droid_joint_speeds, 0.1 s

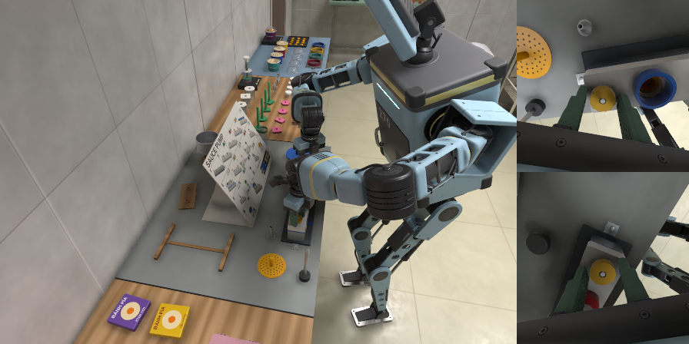R joints 80 31 -79 122 -113 99 159, 350 -96 97, -1 -1 -100, -95 -30 1, 40. L joints 117 37 -119 109 89 -65 -152, 444 180 98, 0 0 -100, -66 -75 0, 40. Torso joints 468. Base. Camera 630 904 916, -7 -76 -64, -99 11 -3

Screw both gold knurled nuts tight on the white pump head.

[0.19, 0.02, -0.21, -0.01, 0.07, -0.15, -1.99, 0.64, -0.09, 0.07, 0.11, 0.02, -0.06, -0.04, 1.97, 0.64, -0.001, 0.000, 0.000, 0.00]
